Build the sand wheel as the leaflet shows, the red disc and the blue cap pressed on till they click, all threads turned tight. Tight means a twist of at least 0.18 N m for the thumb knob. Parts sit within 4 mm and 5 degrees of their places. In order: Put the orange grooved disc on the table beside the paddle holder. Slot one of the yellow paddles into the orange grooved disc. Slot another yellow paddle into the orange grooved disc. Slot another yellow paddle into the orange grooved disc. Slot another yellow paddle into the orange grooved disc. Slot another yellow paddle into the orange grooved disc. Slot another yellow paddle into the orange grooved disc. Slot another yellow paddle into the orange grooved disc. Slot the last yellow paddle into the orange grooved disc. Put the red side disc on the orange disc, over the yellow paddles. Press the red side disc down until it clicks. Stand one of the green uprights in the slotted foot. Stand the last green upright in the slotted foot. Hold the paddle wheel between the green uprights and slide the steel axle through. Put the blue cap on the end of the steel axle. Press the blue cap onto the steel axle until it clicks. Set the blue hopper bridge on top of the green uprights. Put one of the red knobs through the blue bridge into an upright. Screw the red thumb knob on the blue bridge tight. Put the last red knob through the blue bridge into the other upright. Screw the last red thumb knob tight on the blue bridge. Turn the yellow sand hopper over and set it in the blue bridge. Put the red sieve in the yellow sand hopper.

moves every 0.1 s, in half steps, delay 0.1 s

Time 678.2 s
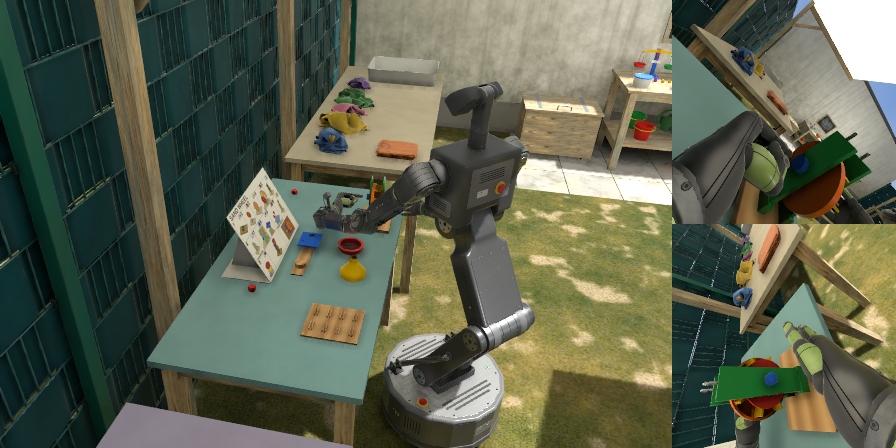C531 R573784785403500526523550584029t556604574i527643597m504653602r483645597l460623585e681768778 L536786794597497526526506404000t521456580i517452625m506456575r490460567l478462560e537763703

R488496507515512496500 L503498497
R475494513527524491500 L507498496
R465492516534532487500 L509498495
R460490519539536483500 L509496495
R459490524540538485500e403506470 L509496495
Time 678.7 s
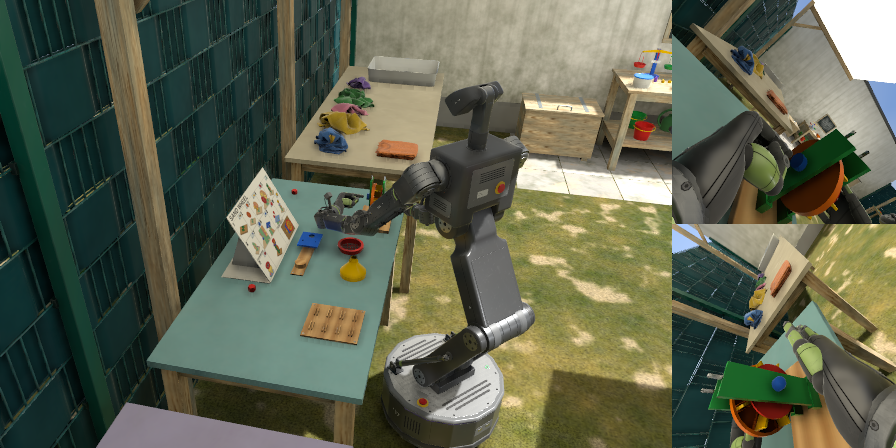C531 R567783789410500544542529586029t556604574i527643597m504653602r483645597l460623585e669772773 L537786794597497526526506404000t521456580i517452625m506456575r490460567l478462560e537764702

R468490534534532487500e416494481 L510498497
R479492547525526487500e443488495 L510498497
R493492566514516490500 L512496497
R505492579506508492500 L512496497
R509494578500504494500 L510496497
